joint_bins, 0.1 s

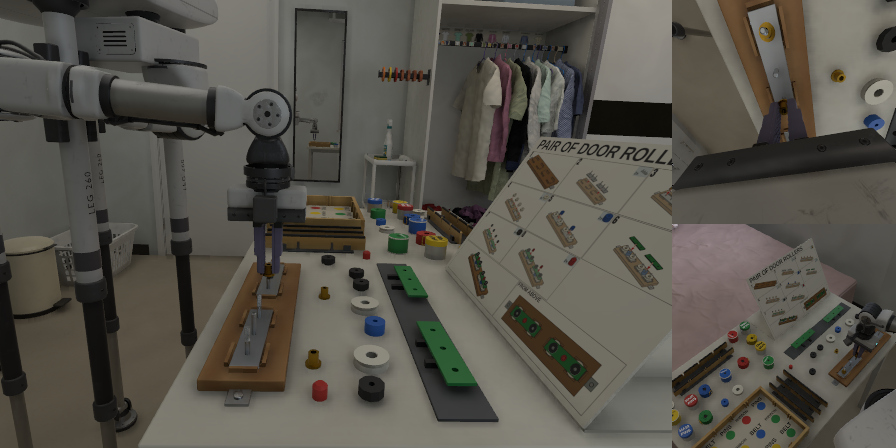R joints 99 95 -92 121 -87 86 -84, 565 -260 58, 0 0 -100, 96 28 0, 11. Torso joints 556. Base. Camera 792 -794 274, -22 94 -25, 97 23 4

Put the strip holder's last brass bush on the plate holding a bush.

128 127 127 128 127 127 128 1 128 128 128 128
